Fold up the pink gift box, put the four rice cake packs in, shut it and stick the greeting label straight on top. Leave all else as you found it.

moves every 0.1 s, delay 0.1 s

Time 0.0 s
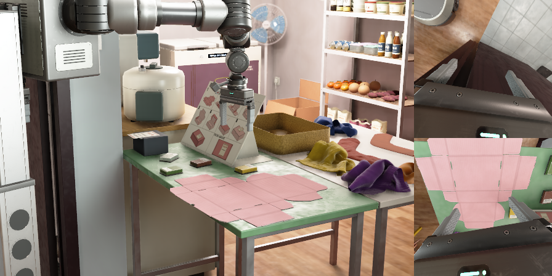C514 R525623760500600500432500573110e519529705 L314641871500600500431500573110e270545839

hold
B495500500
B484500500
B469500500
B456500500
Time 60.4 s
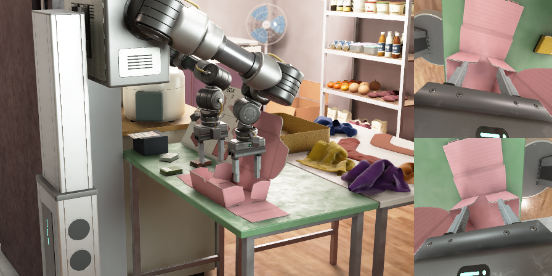C514 R532658730502600501412502453064e550572675 L504658781502600501588498547064e467566824

hold
hold
R500501500500500500509 L500502500500500500510
R500503500500500500513e501496503 L500504500500500500514
R499505501e502495504 L500505500
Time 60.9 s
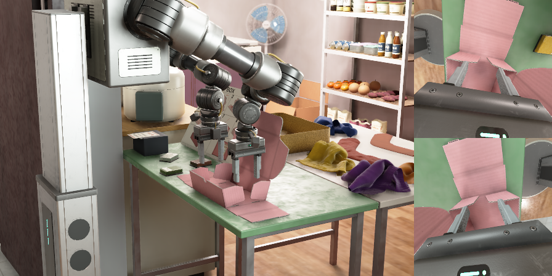C514 R532658730502600501412502453068e550573675 L504658781502600501588498547064e467566824

R500506501e501495504 L500506500
R500507499e500498503 L499507500
R500506500500500500481e501497501 L500507500500500500481
R499507500e499500502 L500507499
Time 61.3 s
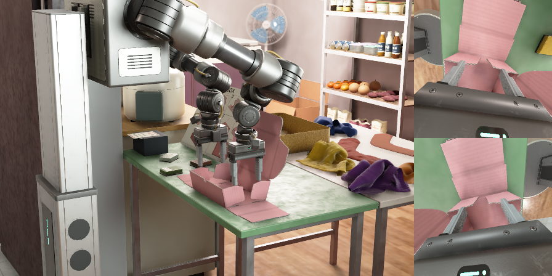C514 R531661730502600501412502453077e550571677 L504661781502600501588498547078e467568823

R499506502500500500460 L501506498500500500460
R499506501500500500472 L501507498500500500467
R499506502500500500470 L501506499500500500466
R500505501 L500505499
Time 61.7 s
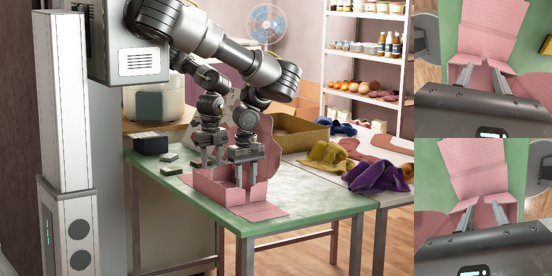C514 R531663730502600501412502453034e549571677 L505663780502600501588498547037e467569822

R499505500500500500490 L500505499500500500487
R500504499 L500504500
R500503500 L500503500
L500503500
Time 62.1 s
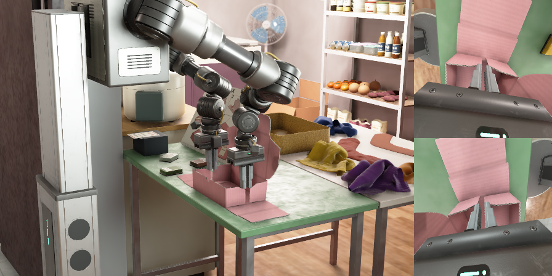C514 R531665731502600501412502453010e549572678 L505665780502600501588498547009e467570821

R499503500
hold
hold
R500494500 L500494500500500500503
R500487499500499501507e507489500 L499487500500501500508
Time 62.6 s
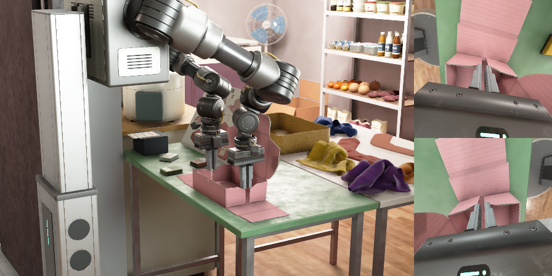C514 R531665731502600501412502453010e549572678 L505665780502600501588498547009e467570822

R502485497500496501500e509486498 L498486503499504500500
R503490492500490501524e509488493 L495490508499510500524
R509496479501474501500 L489495519499525500500
R515500468502459501519 L483500530498540500512
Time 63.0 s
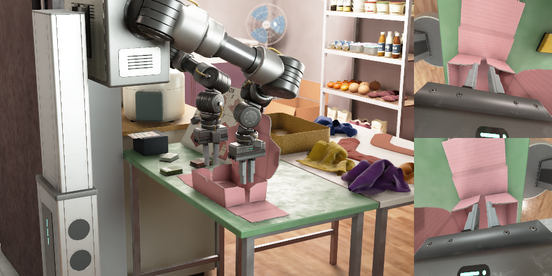C514 R532660729501600501415501447024e552568677 L504660782502600500591498541030e466567824

R517503465502453501500 L481503533498547499500
R516505468502453501505 L482505531499548498505
R515510472502452500500 L483510528499548498500e481489518
R514515473502451499503 L485515527499549498504e484491514
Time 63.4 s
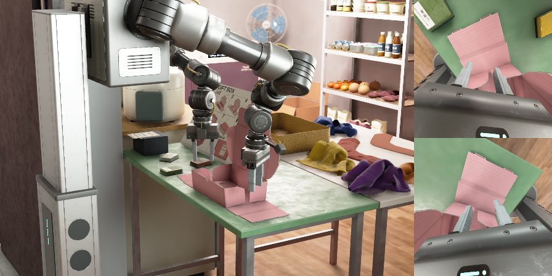C514 R538661716498600504462503408048e558563663 L497661794502600497598497480047e457562834

R513518475503453499500 L487518525500547497500e486496510
R512519478503457499500e503496485 L488519522500543497500e488499507
R509516483502467499500e502497491 L491516516500534497500e492500504
R506511489502477499500 L494511511500523498500
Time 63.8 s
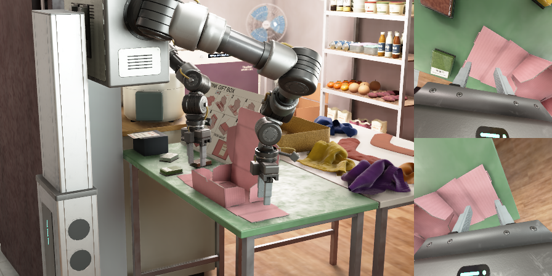C514 R544669705497600506533506406051e560561654 L490669805503600494560494420051e451560839

R502506494501488499500 L497506506500512499500
hold
hold
hold
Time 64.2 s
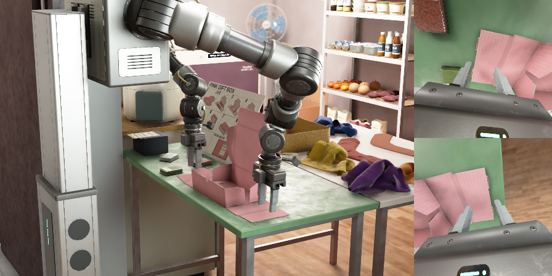C514 R545671703497600506547507412051e560561653 L489671808503600494547493412051e450560839

R500504500 L500504499
R500508501 L500508499
R500513501 L500513499
R500515502 L500515500
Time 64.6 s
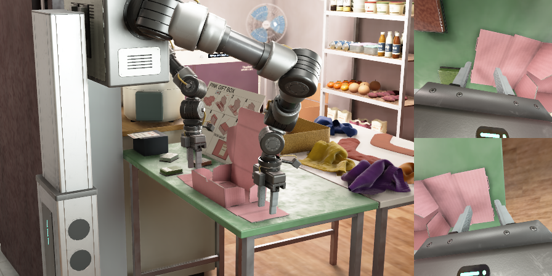C514 R545675703497600506547507412051e559563654 L489675807503600494547493412051e450562838

R500514501 L500514499
R499510502 L501511498
R499505503 L501505498
R498502503 L502501497
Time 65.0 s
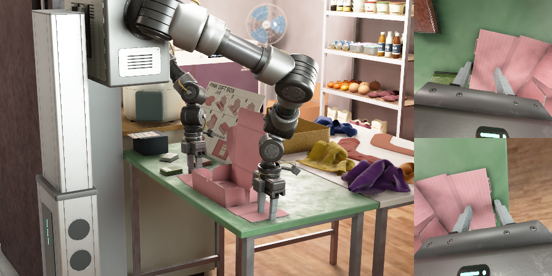C514 R545679704497600506547507412051e558566655 L490679807503600494547493412051e451565836

R498500504 L502501496
R497500505 L503500495
L502500495
R499499502
